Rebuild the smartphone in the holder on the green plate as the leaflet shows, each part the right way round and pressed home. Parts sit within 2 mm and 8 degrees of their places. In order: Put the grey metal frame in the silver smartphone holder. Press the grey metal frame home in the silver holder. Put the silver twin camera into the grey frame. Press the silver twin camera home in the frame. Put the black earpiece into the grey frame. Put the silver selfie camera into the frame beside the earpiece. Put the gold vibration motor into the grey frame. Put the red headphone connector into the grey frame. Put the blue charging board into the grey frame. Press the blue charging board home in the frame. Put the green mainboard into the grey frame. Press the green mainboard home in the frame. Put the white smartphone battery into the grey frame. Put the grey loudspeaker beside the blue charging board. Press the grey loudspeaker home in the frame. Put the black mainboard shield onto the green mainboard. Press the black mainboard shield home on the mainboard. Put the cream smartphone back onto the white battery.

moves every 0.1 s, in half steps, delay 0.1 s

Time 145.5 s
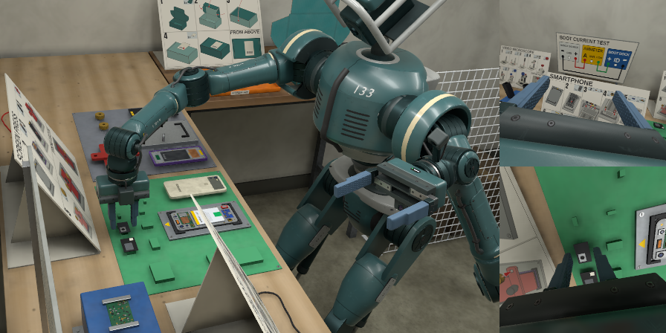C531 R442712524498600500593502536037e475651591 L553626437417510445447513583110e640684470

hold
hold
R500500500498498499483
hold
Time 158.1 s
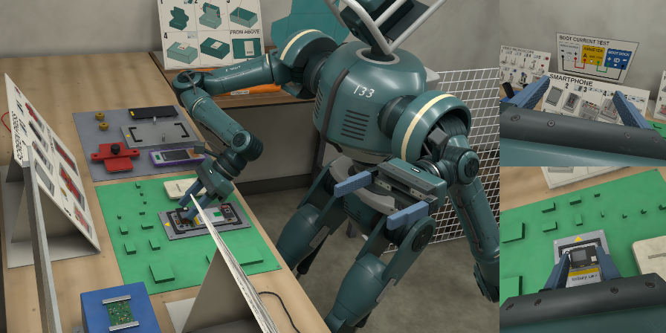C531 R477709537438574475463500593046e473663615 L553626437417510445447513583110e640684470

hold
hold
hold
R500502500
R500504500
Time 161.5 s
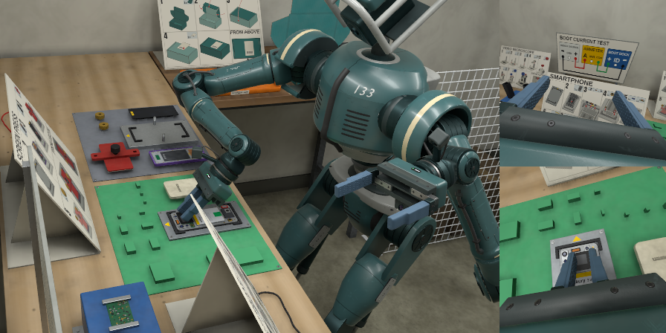C531 R476711537438574475462499592022e473662615 L553626437417510445446513583110e640684470

hold
R499510502502500496500
R500504500501500498500
R501488503501500498500
R502472510503500493500
R505466541507500477500
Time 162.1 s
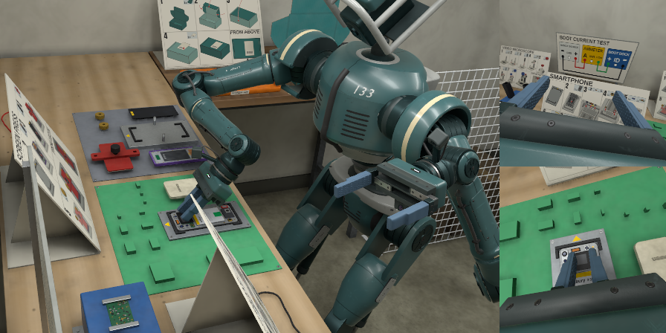C531 R476710537438575475462499592022e473662615 L553626437417510445447513583110e640684470

R510474576515500459540
R514488606525502441540
R519500616528502432540
R518512607525500435540
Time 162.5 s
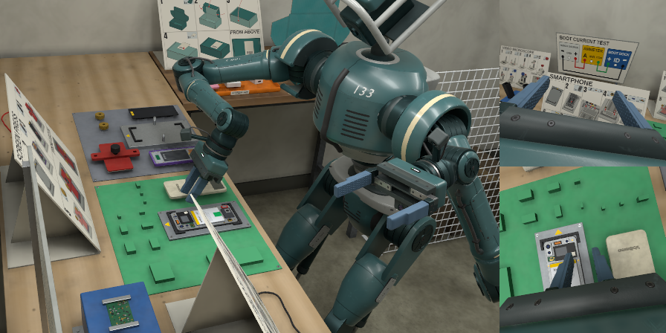C531 R478705551461591484463500593037e472656629 L553626437417510445447513583110e640684470

R515518589520500448540
R511520563514500467532
R507516535507500483500e508492527
R504512517
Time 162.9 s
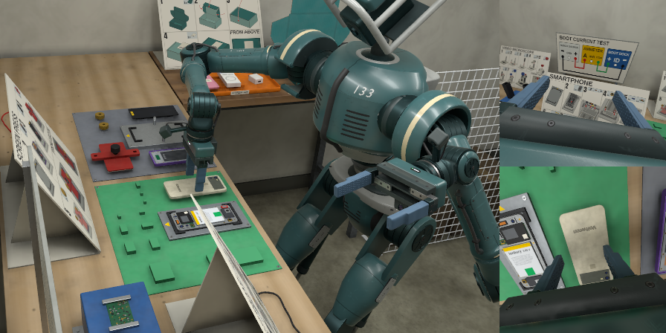C531 R481708570497600498463501593073e475653645 L553626437417510445447513583110e640684470

R500506506
hold
hold
hold
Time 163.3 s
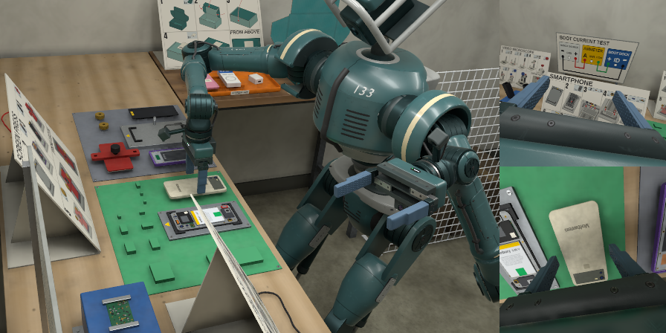C531 R481709572500600499463500593087e476652647 L553626437417510445447513583110e640684470

R500506500
R500512500
R500516500
R500514500
R500508500
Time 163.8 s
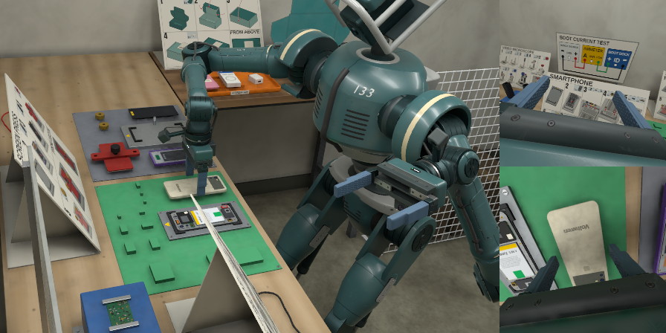C531 R481712572500600500464500593087e476653647 L553626437417510445447513583110e640684470

R500504500
hold
hold
R500500500500500500479
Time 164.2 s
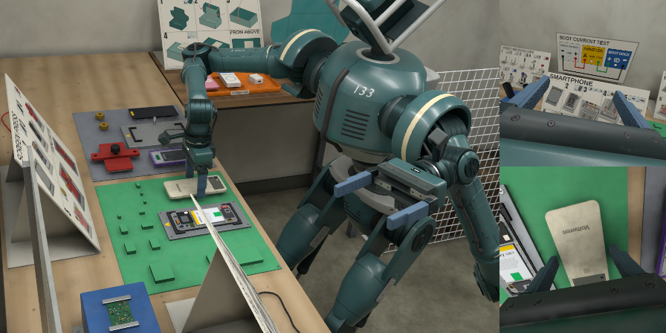C531 R481713572500600499463500593087e476654647 L553626437417510445447513583110e640684470

hold
hold
hold
hold
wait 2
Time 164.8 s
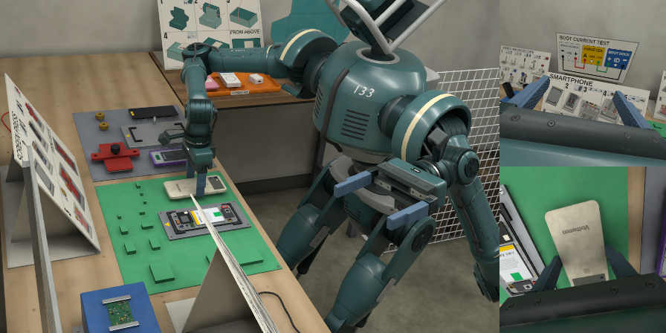C531 R481713572500600499463500593074e476654647 L553626437417510445447513583110e640684470

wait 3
R500488500500496500500
R500476500500490500500
R502470494500470500500
R503472488501450498500
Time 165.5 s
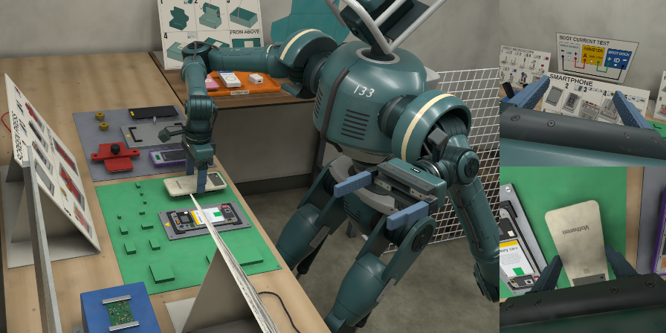C531 R481710572500600499458500591074e476653647 L553626437417510445447513583110e640684470

R505478478501434498500
R508484471500426500500
R509488469499422502500
R508492471500420500500
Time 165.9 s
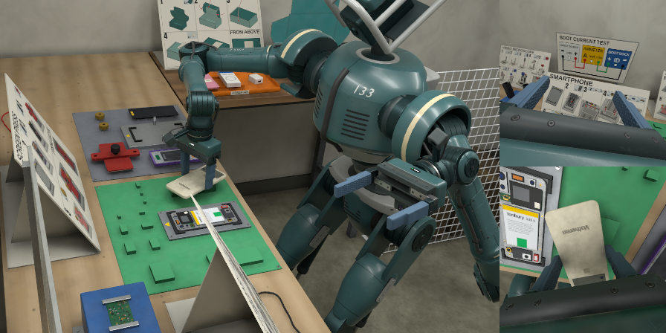C531 R483705567500600500420500560074e474652643 L553626437417510445446513583110e640684470

R508496471500420500500
R508498471500422500500e491494470
R507498473500422500500e491488470
R507498473498420499500e494494474
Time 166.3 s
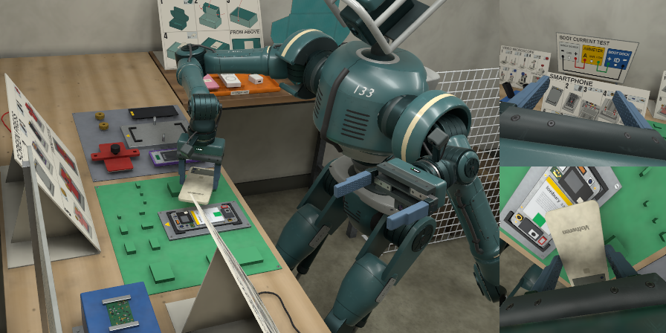C531 R484704561500600500400500506074e472651636 L553626437417510445446513583110e640684470

R507498473498420499500
R507500473500422500500
R507500473500420500500
R506502474500420500500
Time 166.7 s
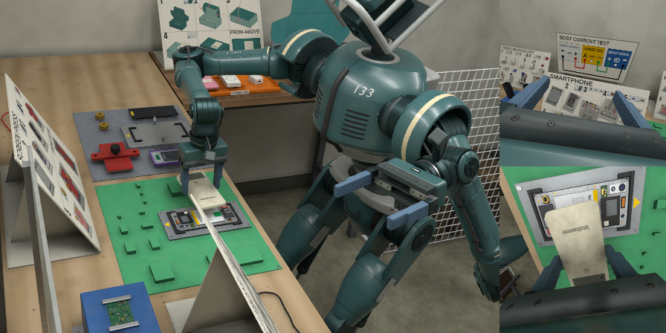C531 R486704555500600500413500450074e471650629 L553626437417510445446513583110e640684470

R506502474500422500500
R507502473500422500500
R506502470500420500500
R507506468500420500500
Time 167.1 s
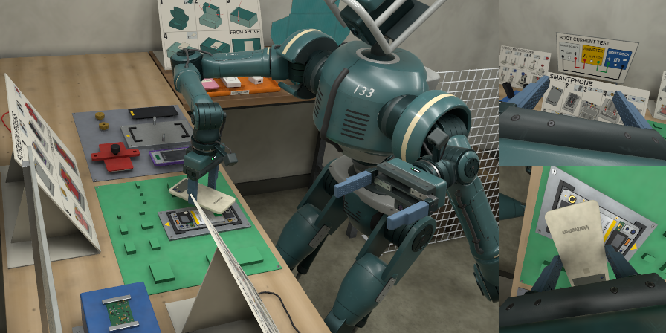C531 R487705550500600500456500410074e470650623 L553626437417510445446513583110e640684470

R509510469498422499500
R509512469498422499500
R507514473500432500500
R505518478500444500500
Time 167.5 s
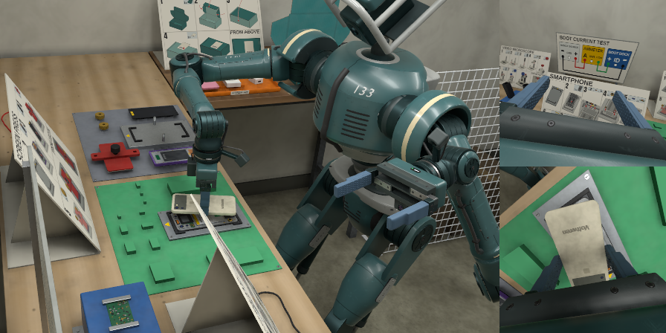C531 R489707543500600500511500401074e470650616 L553626437417510445446513583110e640684470

R502518486500462500500
R501516492500478500500
R502510496500490500500
hold
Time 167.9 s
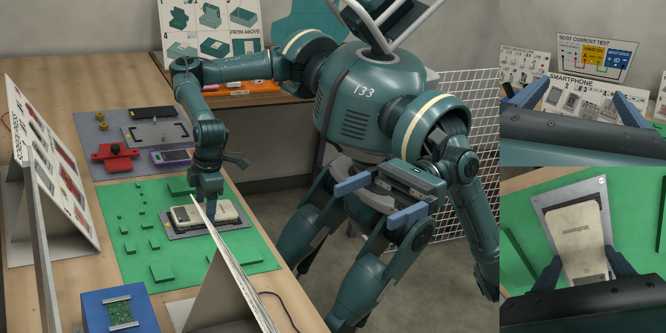C531 R489710540500600500535500406074e470651612 L553626437417510445447513583110e640684470

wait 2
R500502500
R500506500
R500510500
R500512500
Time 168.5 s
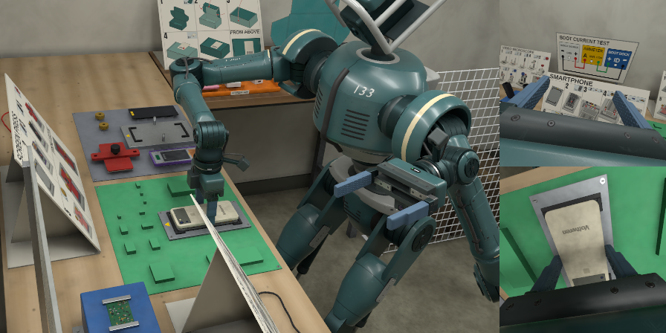C531 R489711540500600500536500407074e471652612 L553626437417510445447513583110e640684470

R499512502
R499512502
R499514502
R500520504
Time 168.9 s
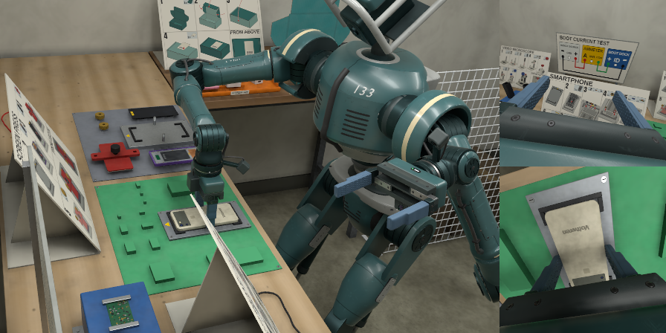C531 R489713540500600500536500407074e471653612 L553626437417510445446513583110e640684470

R500524504503500499500
R500528504
R500528504
hold
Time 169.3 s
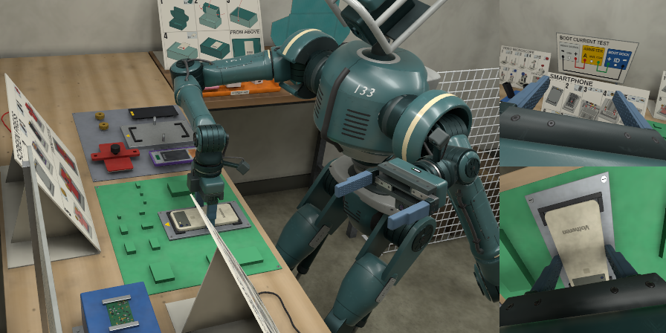C531 R489713540500600500536500407074e471653612 L553626437417510445446513583110e640684470

hold
R500518504
R499508502
R499504502501500498500
R499500502500500500510
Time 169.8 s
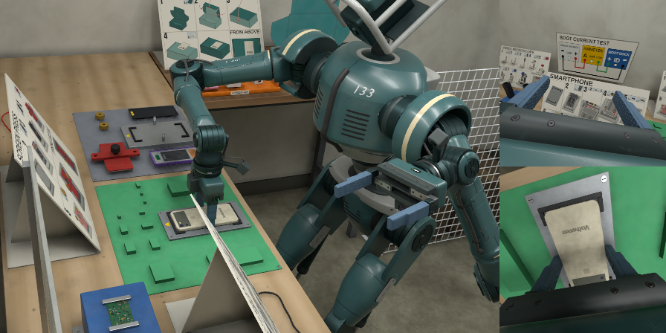C531 R489713540500600500536500407074e471653612 L553626437417510445447513583110e640684470

R499500502500500500505
hold
hold
R501496498
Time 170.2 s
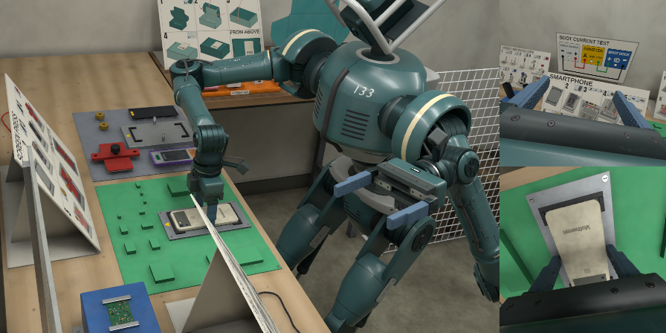C531 R489713540500600500536500407079e471653612 L553626437417510445447513583110e640684470

R500486500
R501470503500500500531
R503450514e494468510
R507432531
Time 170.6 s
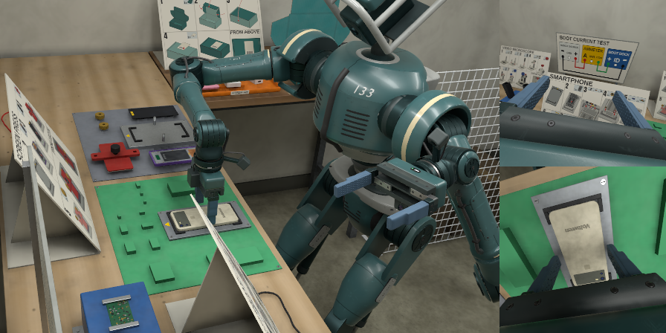C531 R489709541500600500536500407085e470652613 L553626437417510445447513583110e640684470

R513422553
R518422570
R518434570
R515446563
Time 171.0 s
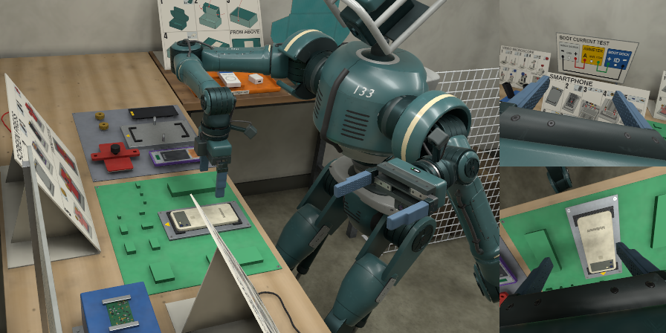C531 R492693552500600499536500407110e469643622 L553626437417510445447513583110e640684470

R511464546
R508478527
R504490512
hold
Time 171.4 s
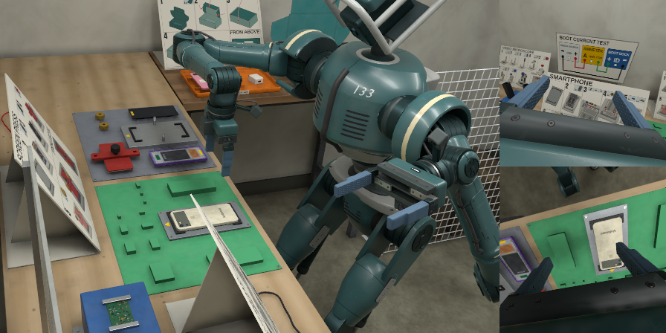C531 R495686561500600500536499407110e470640631 L553626437417510445447513583110e640684470

hold
hold
hold
hold
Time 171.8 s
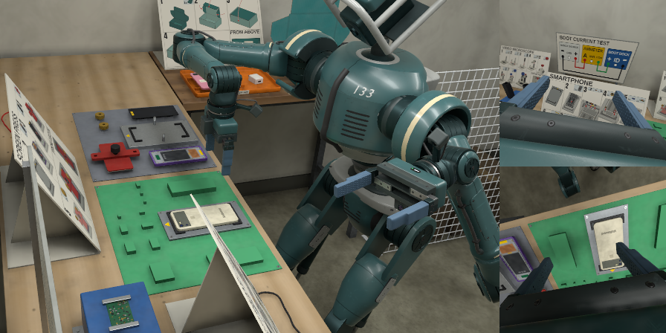C531 R495686561500600500536500407110e470639631 L553626437417510445447513583110e640684470

hold
hold
hold
hold
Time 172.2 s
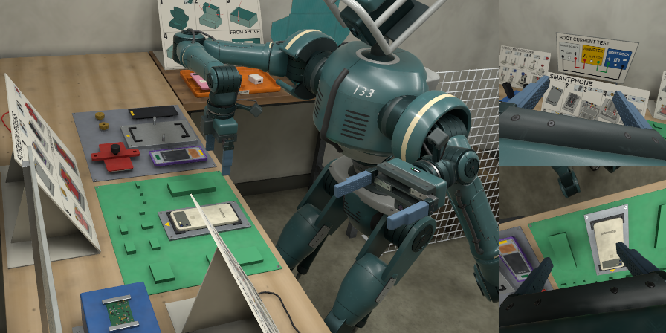C531 R495686561500600500536500407110e470639631 L553626437417510445447513583110e640684470

done
